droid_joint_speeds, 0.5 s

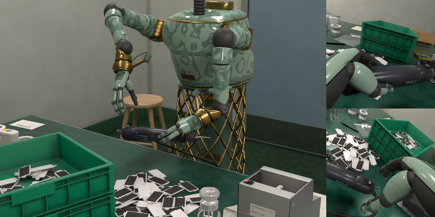R joints 116 12 49 88 88 29 -100, 477 16 187, -11 29 -95, 98 16 -7, 71, tips 13 -2 105, 18 81 105, 3 81 105. L joints 104 16 -4 104 -44 69 67, 461 143 113, 32 -80 -51, -94 -34 -5, 31, tips 12 -17 105, 16 -61 105, 2 -59 105. Torso joints 684. Camera 1559 1006 617, -75 -59 -29, -62 79 -1

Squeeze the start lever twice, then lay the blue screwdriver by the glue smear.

[-0.13, -0.16, -0.02, -0.14, -0.11, -0.05, 0.14, 0.11, 0.000, 0.000, 0.000, 0.000, 0.000, 0.000, 0.000, 0.000, 0.000, -0.01, -0.11, 0.03, -0.15, -0.26, -0.10, 0.12, 0.80, 0.000, 0.000, 0.000, 0.000, 0.000, 0.000, 0.000, 0.000, 0.000, 0.000]
